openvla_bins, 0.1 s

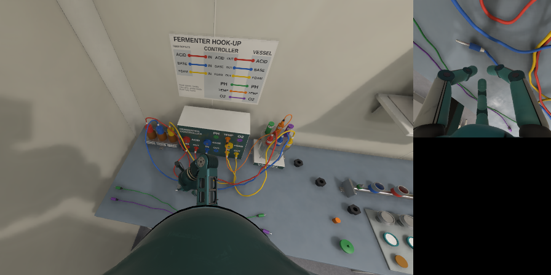R -77 249 758, -5 62 78, 98 -13 17, 23, tips 0 -20 153, 17 10 153, -17 10 153. Base. Camera 815, 0 -61 -79

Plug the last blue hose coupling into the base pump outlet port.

128 128 133 128 127 127 39 128 128 128 128 128 128 128 128 128 128 128 128
